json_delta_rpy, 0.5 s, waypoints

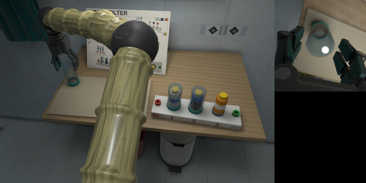R 748 294 120, 0 -1 -100, 31 -95 1, 72. Base. Camera 159 -322 722, 63 29 -72, 36 -93 -6

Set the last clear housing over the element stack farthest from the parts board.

{"arm": {"position": {"x": -0.2, "y": -0.3, "z": -14.1}, "rotation": {"roll": 0.1, "pitch": 0.0, "yaw": 0.0}}}
